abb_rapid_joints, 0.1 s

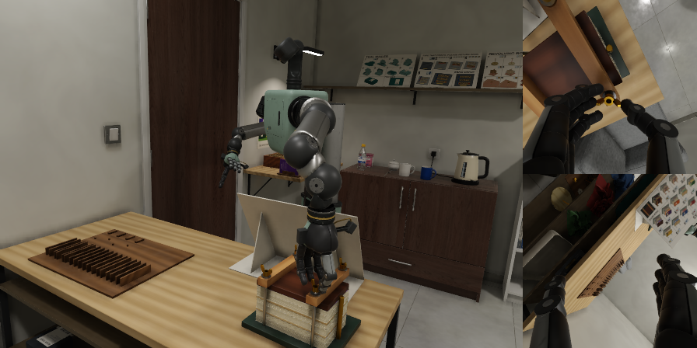R joints 113 128 -139 142 -47 13 2, 278 -220 202, 34 76 -56, -31 65 69, 126, tips 0 -76 145, 23 74 147, 0 74 147, -23 74 147. L joints 99 68 -145 25 -74 43 -37, 331 811 190, -4 -4 -100, -4 100 -4, 34, tips 0 25 145, 23 -18 145, 0 -27 147, -23 -17 145. Torso joints 819. Base. Camera 715 1487 592, -33 -92 -21, -94 33 4
T_ROB_R: MoveAbsJ [113.0,127.5,-139.0,141.5,-47.2,13.1,2.0], vmax, fine, tool0;
T_ROB_R: g_MoveTo 126.1;
T_ROB_R: Set_thumb [0.0,-75.7,145.3];
T_ROB_R: Set_index [23.0,74.2,146.8];
T_ROB_R: Set_middle [0.0,73.9,146.7];
T_ROB_R: Set_ring [-23.0,73.9,147.0];
T_ROB_L: MoveAbsJ [98.8,68.3,-144.5,25.1,-74.0,43.4,-37.4], vmax, fine, tool0;
T_ROB_L: g_MoveTo 33.9;
T_ROB_L: Set_thumb [0.0,24.6,144.6];
T_ROB_L: Set_index [23.0,-17.8,145.0];
T_ROB_L: Set_middle [0.0,-27.0,146.7];
T_ROB_L: Set_ring [-23.0,-16.9,145.2];
Set_torso [818.9];
Set_base [0.0,0.0,0.0];

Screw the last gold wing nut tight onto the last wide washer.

T_ROB_R: MoveAbsJ [112.9,127.6,-138.9,141.6,-47.2,13.1,2.0], vmax, fine, tool0;
T_ROB_R: Set_thumb [0.0,-75.6,145.3];
T_ROB_R: Set_index [23.0,73.7,146.3];
T_ROB_R: Set_middle [0.0,73.6,146.8];
T_ROB_R: Set_ring [-23.0,73.8,147.0];
T_ROB_L: MoveAbsJ [101.2,68.6,-145.8,27.5,-74.0,41.1,-63.0], vmax, fine, tool0;
T_ROB_L: g_MoveTo 19.3;
T_ROB_L: Set_thumb [0.0,16.4,142.3];
T_ROB_L: Set_index [23.0,-18.4,145.0];
T_ROB_L: Set_middle [0.0,-14.3,143.3];
T_ROB_L: Set_ring [-23.0,-16.8,145.2];
Set_base [0.0,-0.1,0.0];
